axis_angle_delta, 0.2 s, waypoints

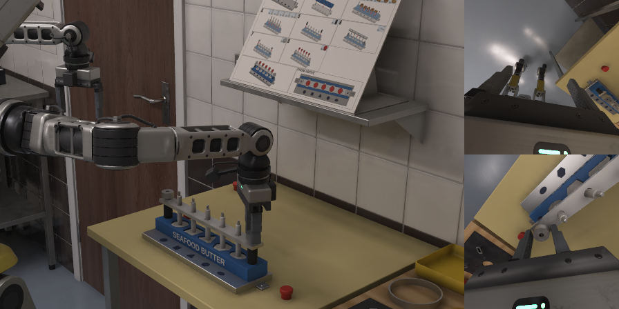R 158 -662 114, 0 0 -100, 80 60 0, 37. L 401 -48 248, 0 0 -100, 0 -100 0, 110. Base. Camera -1106 -1205 757, 86 40 -32, 43 -90 0

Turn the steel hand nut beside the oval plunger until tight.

right position: 0.0 0.0 0.1; gripper: 0.0
left position: 0.0 0.0 0.0
